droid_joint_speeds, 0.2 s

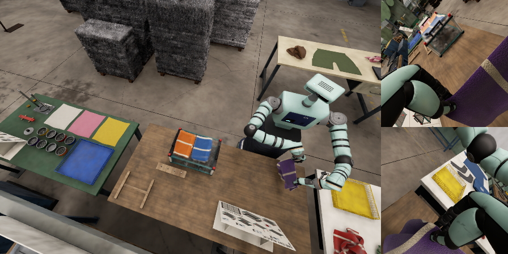R joints 83 44 -63 111 113 -70 12, 385 29 1063, 1 0 -100, -1 100 0, 4, tips 13 24 105, 18 40 105, 2 41 106. L joints 75 28 -37 68 119 -101 -11, 557 30 1064, 0 0 -100, -3 100 0, 1, tips 12 -30 104, 15 -43 106, 4 -44 105. Torso joints 286. Base. Camera 1000 -600 2125, -51 -14 -85, -31 95 2

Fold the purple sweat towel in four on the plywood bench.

[-0.04, -0.01, -0.07, -0.10, 0.05, 0.09, -0.15, 1.00, 0.000, 0.000, 0.000, 0.000, 0.000, 0.000, 0.000, 0.000, 0.000, 0.00, -0.04, -0.07, -0.15, 0.00, 0.06, -0.10, 1.00, 0.000, 0.000, 0.000, 0.000, 0.000, 0.000, 0.000, 0.000, 0.000, 0.047, 0.000, 0.000, 0.00]
